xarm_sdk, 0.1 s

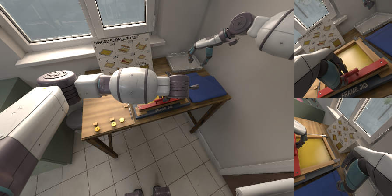R 728 -400 224, -1 0 -100, 68 74 -1, 50, tips 22 23 153, 30 93 155, 6 93 154. L 567 -162 105, 0 0 -100, -98 -22 0, 10, tips 22 -40 153, 35 -69 154, 10 -71 155. Base. Head -8 54. Camera 185 -10 641, 59 -8 -80, -13 -99 0
right.set_servo_cartesian([728.1, -400.4, 223.6, -179.6, -0.2, 137.4])
right.set_gripper_position(357)
right.move_thumb(21.7, 22.6, 153.4)
right.move_index(29.6, 92.9, 154.8)
right.move_middle(6.0, 93.0, 154.4)
left.set_servo_cartesian([567.3, -162.3, 104.9, 179.9, 0.0, -77.5])
left.set_gripper_position(68)
left.move_thumb(22.0, -40.1, 153.3)
left.move_index(34.7, -69.2, 154.4)
left.move_middle(9.5, -71.0, 154.6)
base.move(0.0, 0.0, 0.0)
head.move(-7.7, 53.6)

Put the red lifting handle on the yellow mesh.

right.set_servo_cartesian([728.0, -400.5, 223.8, -179.6, -0.2, 137.4])
right.set_gripper_position(358)
right.move_index(29.6, 93.0, 154.8)
right.move_middle(6.0, 93.6, 154.5)
left.set_servo_cartesian([567.4, -161.4, 100.9, 179.9, 0.0, -77.4])
left.set_gripper_position(0)
left.move_thumb(27.5, -69.2, 142.9)
left.move_index(30.5, -52.5, 147.5)
left.move_middle(8.0, -58.5, 148.4)
base.move(0.0, 0.1, 0.0)
head.move(-7.6, 53.6)
